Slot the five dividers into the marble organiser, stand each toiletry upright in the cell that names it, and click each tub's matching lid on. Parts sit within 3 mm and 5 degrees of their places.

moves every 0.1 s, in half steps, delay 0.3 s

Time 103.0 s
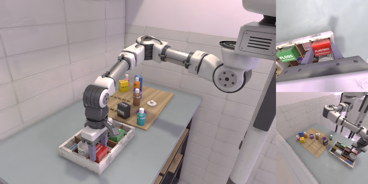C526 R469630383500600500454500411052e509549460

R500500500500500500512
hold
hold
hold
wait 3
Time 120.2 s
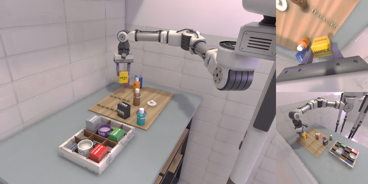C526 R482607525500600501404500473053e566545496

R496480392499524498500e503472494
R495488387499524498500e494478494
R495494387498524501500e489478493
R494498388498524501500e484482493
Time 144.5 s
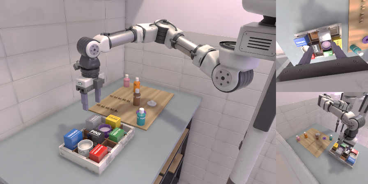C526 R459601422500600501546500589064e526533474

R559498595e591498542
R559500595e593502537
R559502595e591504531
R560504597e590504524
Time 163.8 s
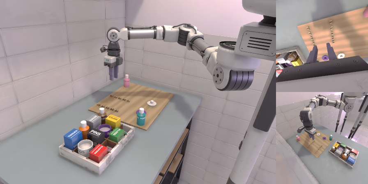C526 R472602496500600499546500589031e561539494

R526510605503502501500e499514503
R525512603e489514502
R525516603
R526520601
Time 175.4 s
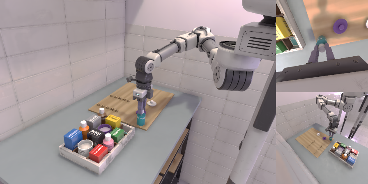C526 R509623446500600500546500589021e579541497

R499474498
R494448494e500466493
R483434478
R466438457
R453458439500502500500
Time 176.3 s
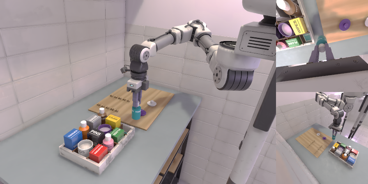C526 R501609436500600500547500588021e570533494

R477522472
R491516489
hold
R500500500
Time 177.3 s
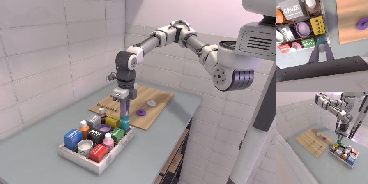C526 R490612422500600500547500588021e548534488

R500538500
R500522500
R502510499
hold
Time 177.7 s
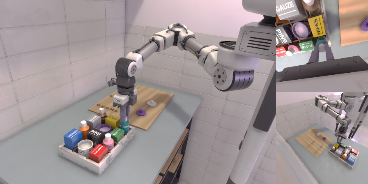C526 R490620422500600500547500588021e546539488

R500502500
hold
R500500500
hold
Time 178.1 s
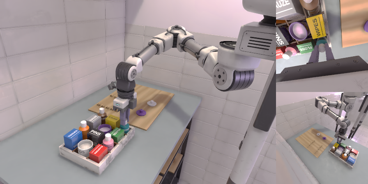C526 R490623422500600500547500588021e545540489

hold
hold
R500500500500500500510
hold
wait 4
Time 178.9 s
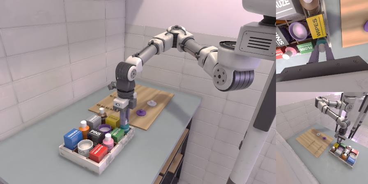C526 R490623422500600500547500588023e545540489

R501472502
R506446510
R518446540
R531462574e586474525
R539478593
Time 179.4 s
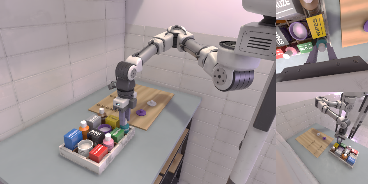C526 R490621422500600500547500588031e546539489

R541490596
R542500598
R541506599e597504511
R539520595e584508505
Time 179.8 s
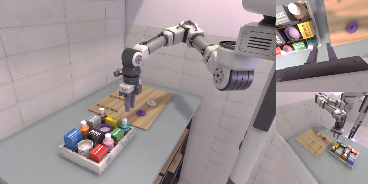C526 R496612436500600500547500588031e562534493

R537536589e574520504
R530562573e551534505
R524578553e528540505
R514572529e512534505
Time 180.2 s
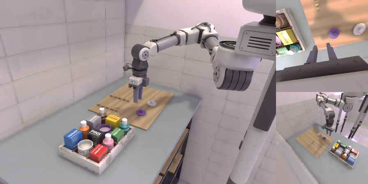C526 R505613456500600500547500588031e583536496

R506552510
R499528503
hold
R500500500
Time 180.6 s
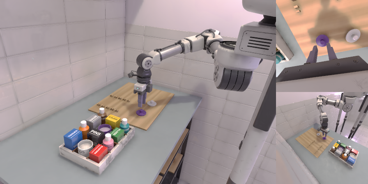C526 R510628468500600499546500589031e591544497

hold
R500502500
R500514500
R499526498499500498500
R499526498
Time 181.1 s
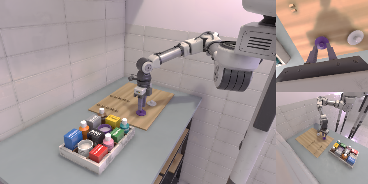C526 R510631468500600500547500589031e591546498

R500520500
R500512500
R500504500
hold
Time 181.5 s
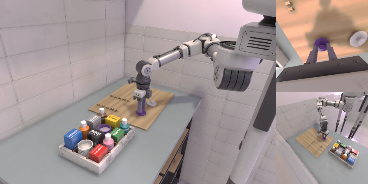C526 R510635468501600500547500589031e589549498

hold
R500500500500500500469
hold
hold
hold
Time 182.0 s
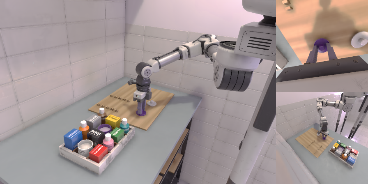C526 R510637468501600500547500588031e589550498

hold
hold
hold
hold
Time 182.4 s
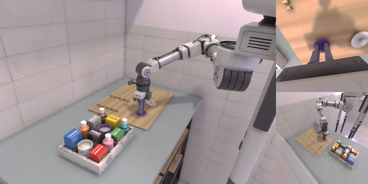C526 R510637468501600499547500588016e589550498

R497470499
R494438494e500464496
R484420477e485452495
R469418458e465454495
R453432439e440466495
R443450424e418478494
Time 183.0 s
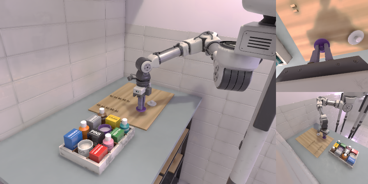C526 R509628467501600500547500588016e590546498

R436470417e405488492
R434482413501500502500e397494485
R433492412e396496479
R433496412e394502471
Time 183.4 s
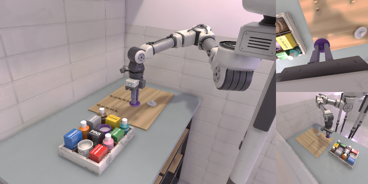C526 R499615454501600500547500588016e578538496

R433500412e398506466
R434502413e400506458
R437510414e404510454
R440518419e413516453
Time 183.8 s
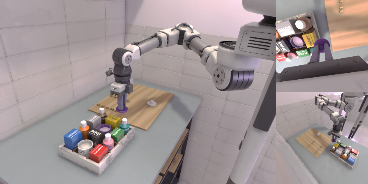C526 R485613435501600501547499588016e554537492

R459532445e443520468
R482538476
R495526496
hold
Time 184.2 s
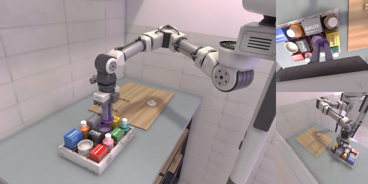C526 R471616418501600501547499588016e533540482

hold
R500500500
hold
R500506500
R500510500
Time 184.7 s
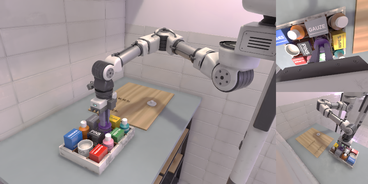C526 R470621416500600501547499589016e530543480

R500514500
R500516500
R500516500
R500514500
R500516500
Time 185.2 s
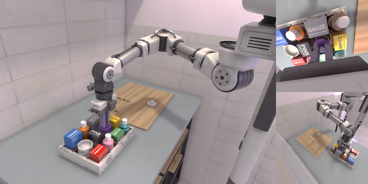C526 R470623416500600500547499588016e529544480

R500518500
R500518500
R500516500
R500510500
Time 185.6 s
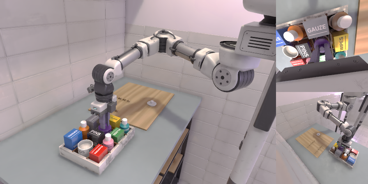C526 R470624416500600500547500589016e529545480

R500502500
R500500500
hold
hold
R500500500500500500515
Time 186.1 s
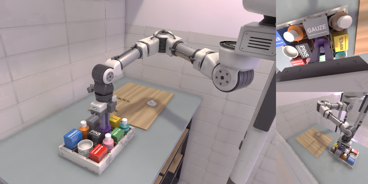C526 R470624416501600500547499589016e529545480

hold
hold
hold
hold
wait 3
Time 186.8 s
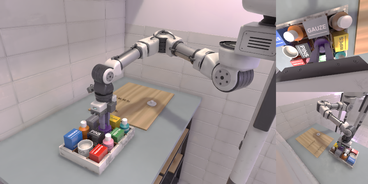C526 R470624416501600500547499589026e529545480

R502472503e508478502
R509446511e521462509
R527444535
R546458564
R556472581500498500500e591478547
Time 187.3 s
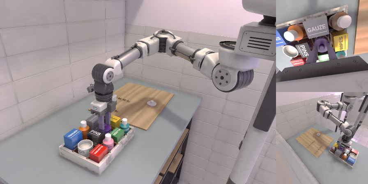C526 R470622416501600500547499589031e529544480

R559480586
R560488585500500500500
R560492585e602496534
R561498587e602494525
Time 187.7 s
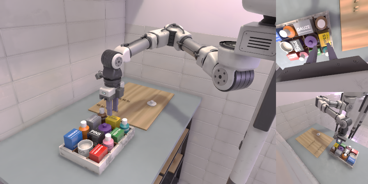C526 R479612428500600500546500589031e543538487

R561498587e601496518
R560500585e599500512
R559502586e596504507
R559504586e593508502
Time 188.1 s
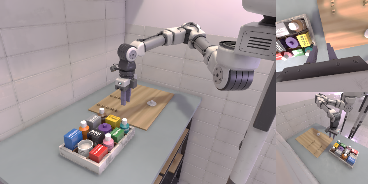C526 R492610446500600500546500589031e566536494

R560506585e590508497
R560512585e586510492
R560518585e579512489
R559528583e574514488
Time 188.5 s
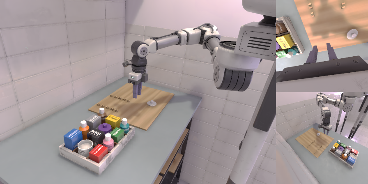C526 R505611465500600500546500589031e587537496

R556538578e566518487
R549556569e548530491
R539570556e532538495
R523566533e518530499
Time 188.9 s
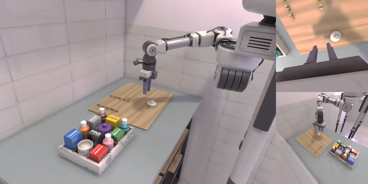C526 R518615482500600500546500589031e605540494

R511550515
R504526502
hold
R500500500
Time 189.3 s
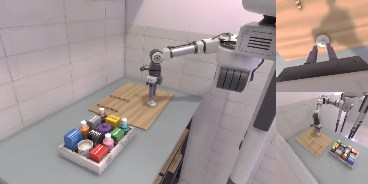C526 R526628494500600500546500589031e613547493

hold
R500502500
R499514498
R497526499499500498500
R498528501
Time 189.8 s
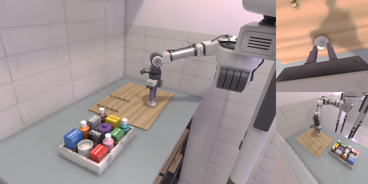C526 R526631494500600500546500589031e613548493

R500522500
R500512500
hold
R500500500
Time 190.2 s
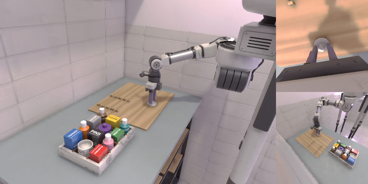C526 R526636494501600500546500589031e612551494

hold
R500500500500500500469
R500500500
hold
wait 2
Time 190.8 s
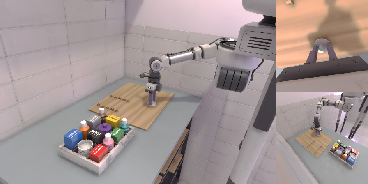C526 R526637494501600500546500589031e611552494

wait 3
R498470497
R493438492e502462496
R483418475e492452498
R471414457e482454501
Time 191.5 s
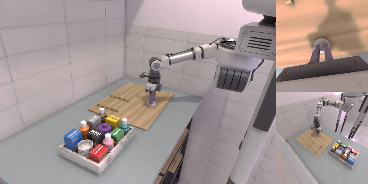C526 R526637494501600500546500589016e611552494

R457424437e462460506
R447440424e443468510
R442456416e433474511
R442468411e423480510
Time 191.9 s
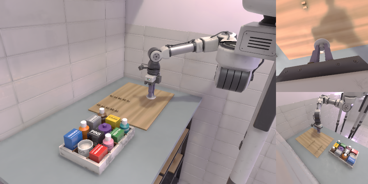C526 R523621489500600500546500589016e610543493

R440476408e418488510
R437482407e409490506
R437488407499500503500e402488498
R437492407e398490492
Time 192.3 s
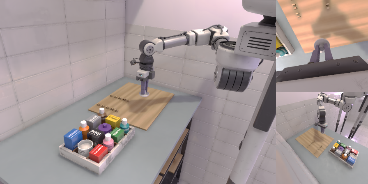C526 R511611472501600500546499589016e595537495

R439494406e395494486
R439498406e391498479
R437500407e392498472
R437502407e392502465
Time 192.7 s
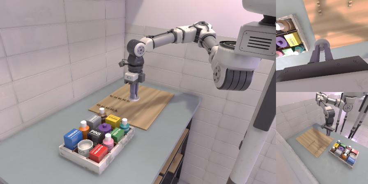C526 R497608452500600500546500589016e574535495

R439502406e395506459
R439504406e398506450
R439506406e401508444
R437508407e408506440
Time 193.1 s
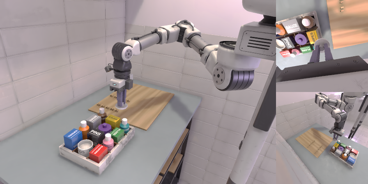C526 R484608432500600500546500589016e551534489

R437514407e411512433
R440518408e416518430
R442530411e422528429
R447538420e432530430
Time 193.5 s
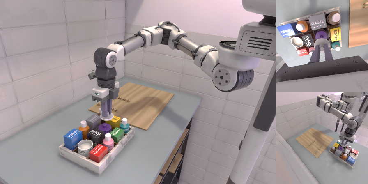C526 R471609412500600500546500589016e529536478

R464546445e457528453
R481542474
R493526492
R497508499
